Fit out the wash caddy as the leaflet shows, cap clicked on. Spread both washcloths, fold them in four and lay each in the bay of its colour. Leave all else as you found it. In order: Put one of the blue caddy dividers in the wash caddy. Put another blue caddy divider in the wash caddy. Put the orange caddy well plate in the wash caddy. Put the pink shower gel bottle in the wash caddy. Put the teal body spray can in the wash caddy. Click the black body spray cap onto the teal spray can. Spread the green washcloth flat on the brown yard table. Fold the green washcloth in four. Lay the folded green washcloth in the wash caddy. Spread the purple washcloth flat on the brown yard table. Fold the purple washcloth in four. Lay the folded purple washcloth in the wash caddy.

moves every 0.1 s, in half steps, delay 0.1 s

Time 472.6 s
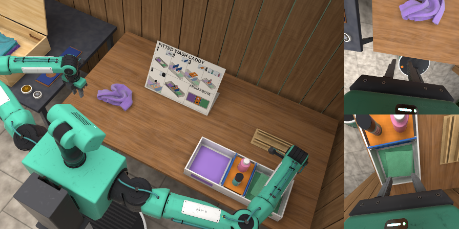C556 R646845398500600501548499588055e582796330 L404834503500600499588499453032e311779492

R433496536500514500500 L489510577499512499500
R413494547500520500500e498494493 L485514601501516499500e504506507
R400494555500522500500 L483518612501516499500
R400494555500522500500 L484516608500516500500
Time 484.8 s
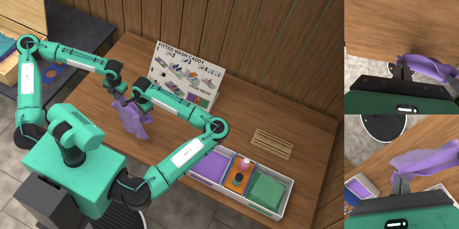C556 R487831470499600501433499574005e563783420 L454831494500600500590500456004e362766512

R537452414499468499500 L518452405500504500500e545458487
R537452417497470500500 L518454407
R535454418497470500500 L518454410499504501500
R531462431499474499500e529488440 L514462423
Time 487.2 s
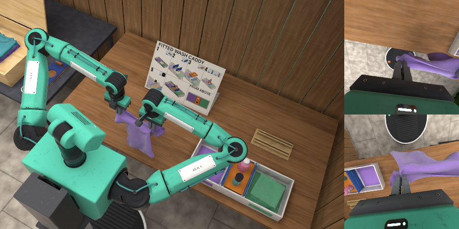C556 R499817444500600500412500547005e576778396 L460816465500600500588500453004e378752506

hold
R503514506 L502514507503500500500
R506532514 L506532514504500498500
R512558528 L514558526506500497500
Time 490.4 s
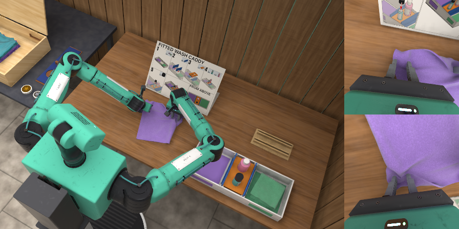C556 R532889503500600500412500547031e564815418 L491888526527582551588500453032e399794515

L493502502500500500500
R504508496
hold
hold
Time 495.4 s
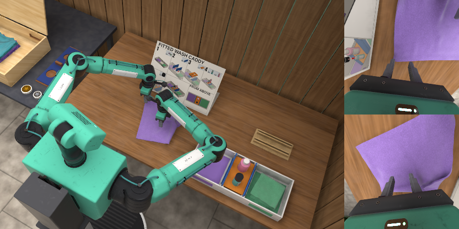C556 R510879489499600496534505594036e565814417 L491880531499600495467495406036e407792512

R406496448503486500497e484504520 L506498500504486498497
R408496450504486498500 L504498498504486498500
R409494451504486498500 L506498497506488500500
R429494462503488500500 L504498498504492498500
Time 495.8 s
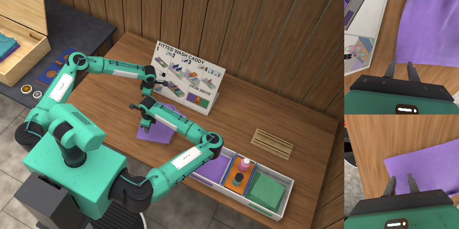C556 R491879478500600499525501597033e562814420 L493880531500600498476498403033e408791512

R452496472501492501500 L503498497504494498500
R477498487
hold
R499500499500500500500
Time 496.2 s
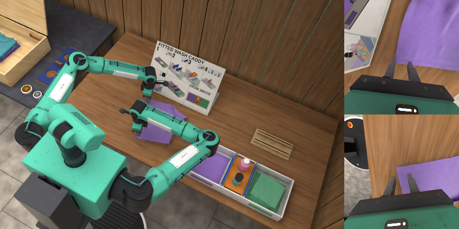C556 R482878474500600500520500598033e559816424 L493880531500600500480500402033e408790512

hold
L499500499
R500508500 L499506499
R500520500 L499514499
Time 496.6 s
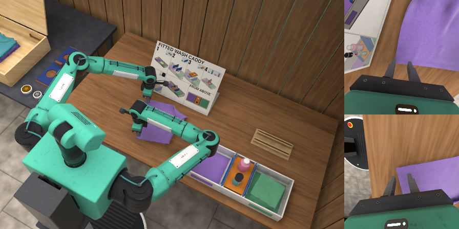C556 R482878474500600500520500598033e559816424 L493880531500600500480500402033e408790512

R499536501 L499528499e514516497
R499544504 L500536500500502500500
R497540503500502500500 L501532499
R497528503 L500522497
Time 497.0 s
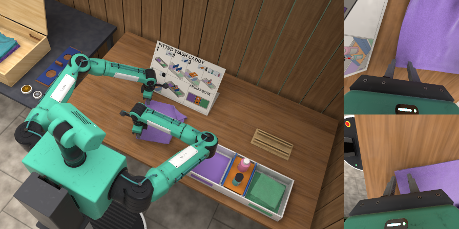C556 R482886475500600500520500598033e558819424 L493886531500600500479500402033e410793511

R497512500 L499508499
hold
R499498499501500499497 L497498497500500500497
R499498499500500500509 L499498499500500500509
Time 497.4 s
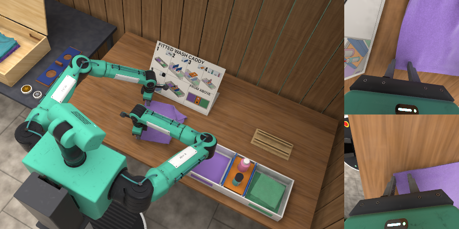C556 R482889475500600500521500598033e557822424 L493889531500600500479500402033e410795511

hold
hold
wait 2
R499500499 L498500496
R500502500 L500502497
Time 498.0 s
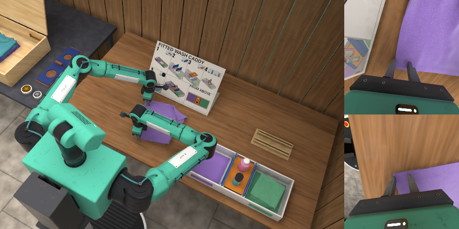C556 R482889475500600499521501598032e557822424 L493889531500600500479500402032e410795511

R499504499 L499504499
R499506499 L499506499
R500506497 L499506499
L499506499
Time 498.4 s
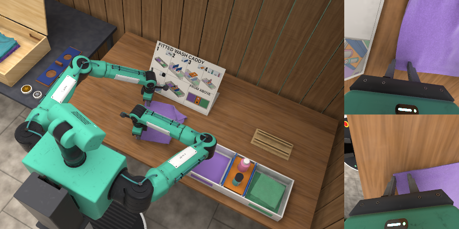C556 R482890475500600500521500598032e557822424 L494890531500600500479500402032e410796511

R499506499500500500490 L499506499500500500490
hold
R500504497 L499504499500500500497
R500504497500500500497
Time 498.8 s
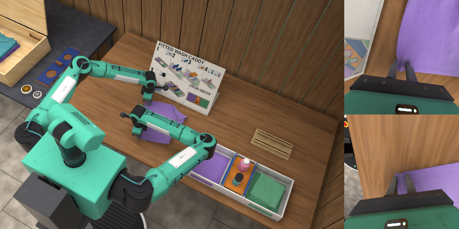C556 R482890475500600500521500598023e557822424 L494890531500600500479500402020e411796511

hold
hold
R500504497500500500490 L497504500500500500490
hold
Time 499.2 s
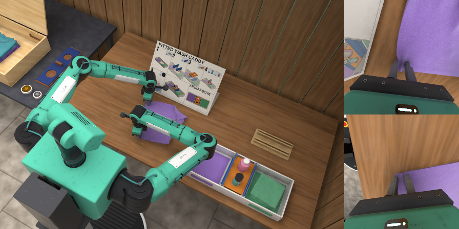C556 R482890475500600501521499598012e557822424 L494890531500600500479500402012e411796511

hold
R498504496497500500500
R498506496497500500494 L499504501500500500495
R498506496497500500494 L499504501500500500495
R498504493
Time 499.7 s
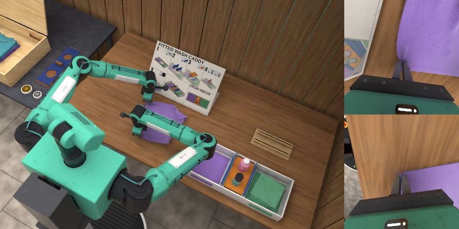C556 R482890476500600501521499598005e557822424 L494890530500600499479499402006e410796511

L497504503503500500500
hold
R498506493499500499490 L497504503503500500490
hold
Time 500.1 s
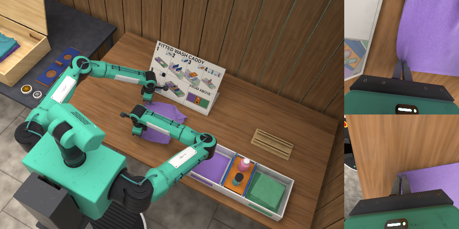C556 R482890476500600501521499598005e557822424 L494890530500600499479499402006e410796511

hold
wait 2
R507492498496494502500 L496490504501494499500
R519478504496486502500 L495476506503486500500
R533454512499476501500 L490452507503474500500
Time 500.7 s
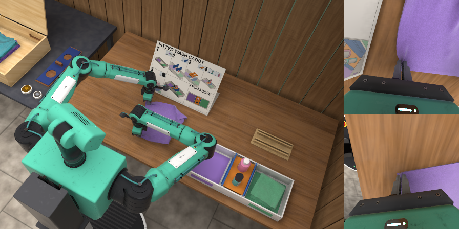C556 R482889476500600501520499598004e557822424 L493889530500600499480499402004e410796511

R543436515500466500500 L487432505501466501500
R550424519500462500500 L486422503500464500500e485454502
R552422524499462499500 L486422503500462500500e487450499
R553422525499462499500 L486422503500462500500
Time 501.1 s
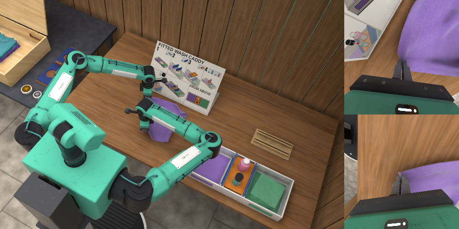C556 R491878479500600500498500600004e562814421 L491877531500600500501500400004e406788512

R550424525500462500500 L486424503501462501500
R555420526500460500500 L486420503500458500500
R556416528500458500500 L487416502500458500500
R561416532499458499500 L490416502500458500500e493452490
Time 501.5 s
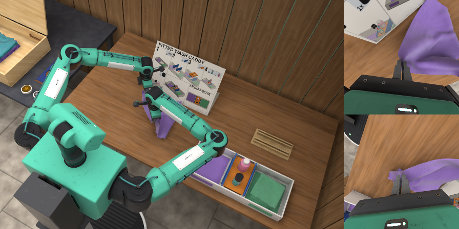C556 R502862485500600499470500596004e566804418 L489861532500600501530501404004e402777512

R559418533499460499500 L494418503500460500500
R559422536500460500500e499458501 L499420504500460503500
R556426536500462500500e496462504 L500424506500462500500
R555430538500464500500e492466509 L506430505500464500500
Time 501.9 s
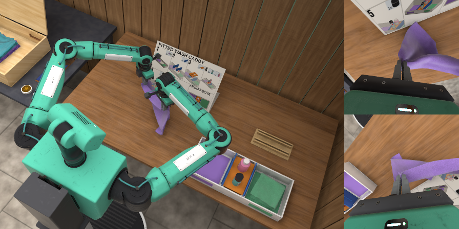C556 R515844492500600499444501583004e567795417 L488844533500600500556501417004e400767510

R555432540501466499500e489472512 L509432505500466500500
R553434543501468499500e484468518 L513436507501468501500
R554436545501468499500 L514438505501468501500
R555438543500468500500 L517438505500468500500
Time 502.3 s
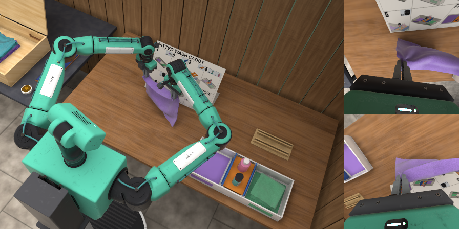C556 R527830501500600499425501567004e565788418 L490830535499600500575501433004e401761507

R550440541500470500500 L517442505500470500500
R539454531501478499500 L513452504501478499500
R526468522501484499500 L507466501501484499500
R513484509
